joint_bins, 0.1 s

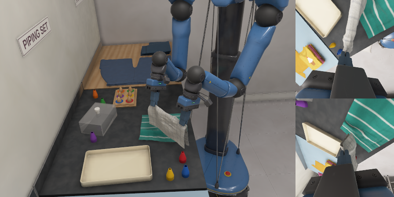R joints -3 1 134 0 -111 115, 467 -197 1002, 40 2 -91, -85 38 -37, 2. L joints -26 23 105 0 -111 -87, 544 -5 1002, 27 -12 -95, -89 36 -30, 2. Torso joints 704. Base. Camera 1372 336 1692, -72 -45 -53, -49 87 -6

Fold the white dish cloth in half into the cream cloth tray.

128 128 128 128 128 128 0 128 128 128 128 128 128 4 128 128 128 128
